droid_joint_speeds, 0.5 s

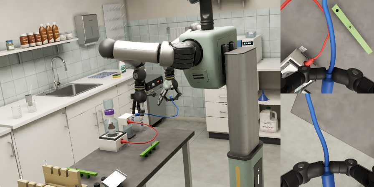R joints 103 41 -118 123 -72 -5 128, 435 -209 197, 5 -6 -100, 75 67 -1, 2, tips 0 -12 128, 23 89 140, 0 8 129, -23 77 145. L joints 102 24 -115 117 -71 -2 141, 445 111 202, 6 6 -100, -77 63 0, 4, tips 0 14 128, 23 -78 146, 0 -8 130, -23 -78 145. Torso joints 927. Base. Camera -719 1562 792, 60 -76 -24, -80 -60 -11

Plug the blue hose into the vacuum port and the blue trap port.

[-0.22, -0.23, -0.06, -0.43, 0.22, -0.08, -0.76, 1.00, 0.000, 0.000, 0.000, 0.000, 0.000, 0.000, 0.000, 0.000, 0.000, 0.000, 0.000, 0.000, 0.01, 0.04, -0.02, -0.01, 0.02, -0.01, -0.14, 1.00, 0.000, 0.000, 0.000, 0.000, 0.000, 0.000, 0.000, 0.000, 0.000, 0.000, 0.000, 0.000, 0.000, 0.000, 0.000, 0.000]
